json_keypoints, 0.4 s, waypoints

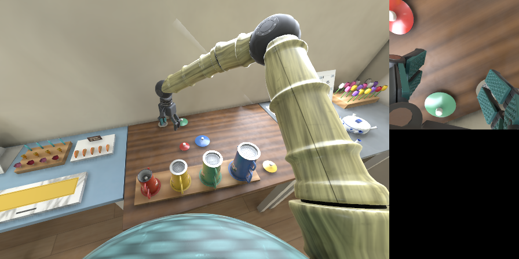R 770 124 893, -1 0 -100, 50 87 -1, 88. Base. Camera 131 -2 1489, 70 -2 -71, -3 -100 0
{"arm": {"points": [770.6, 124.1, 1012.6, 742.5, 76.8, 893.0, 796.7, 170.3, 892.1]}, "base": [0.0, 0.0, 0.000]}

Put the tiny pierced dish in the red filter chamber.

{"arm": {"points": [847.8, 180.5, 967.1, 821.1, 133.7, 847.0, 875.4, 227.3, 847.2]}}
